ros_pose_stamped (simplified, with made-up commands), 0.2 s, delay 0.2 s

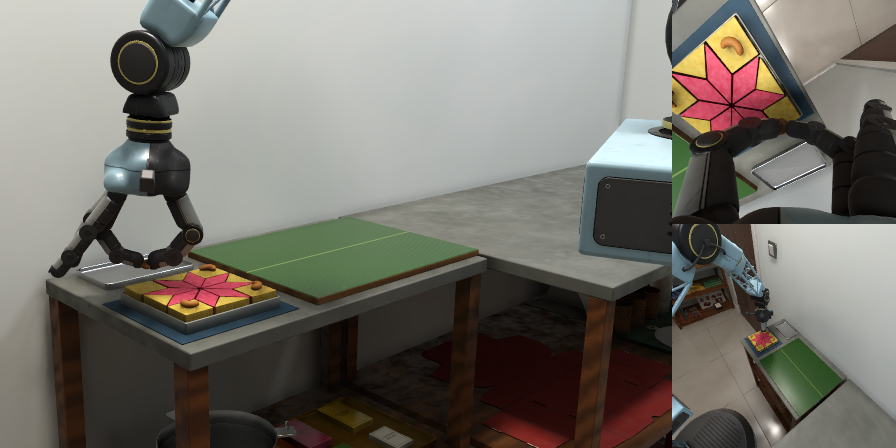R 770 31 841, 6 3 -100, 84 55 7, 4, tips 0 -16 158, 30 110 169, 0 12 160, -30 100 173. Camera 99 906 1174, 39 -89 -24, -91 -41 2
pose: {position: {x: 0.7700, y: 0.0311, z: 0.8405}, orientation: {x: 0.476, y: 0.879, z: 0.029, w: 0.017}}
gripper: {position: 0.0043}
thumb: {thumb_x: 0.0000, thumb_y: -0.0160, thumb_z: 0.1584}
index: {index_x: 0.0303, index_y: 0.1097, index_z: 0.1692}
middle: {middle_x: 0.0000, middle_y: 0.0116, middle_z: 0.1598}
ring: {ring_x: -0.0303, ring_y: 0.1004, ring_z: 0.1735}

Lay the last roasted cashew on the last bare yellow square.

pose: {position: {x: 0.7724, y: 0.0348, z: 0.8257}, orientation: {x: 0.482, y: 0.876, z: 0.029, w: 0.017}}
gripper: {position: 0.0000}
thumb: {thumb_x: 0.0000, thumb_y: -0.0124, thumb_z: 0.1565}
index: {index_x: 0.0303, index_y: 0.1111, index_z: 0.1684}
middle: {middle_x: 0.0000, middle_y: 0.0067, middle_z: 0.1577}
ring: {ring_x: -0.0303, ring_y: 0.1002, ring_z: 0.1736}
